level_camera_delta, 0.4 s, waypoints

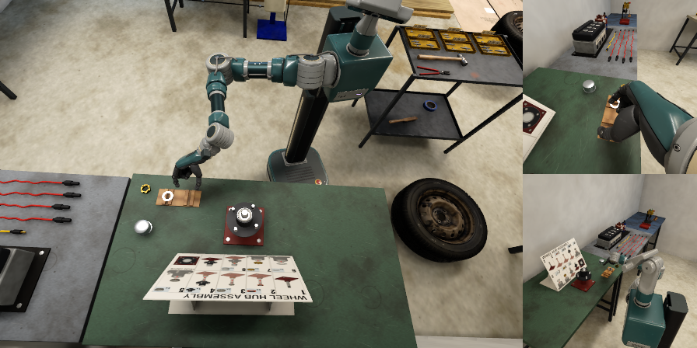R -208 823 367, -7 81 -58, -99 0 13, 36, tips 15 12 124, 15 81 126, 7 44 74, -10 40 66, -21 39 59. Base. Camera 964, 6 89 45, 100 -7 0

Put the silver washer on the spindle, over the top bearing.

R408580546499516501500t500500500i500500500m500500500r500500500l500500499 B500500500
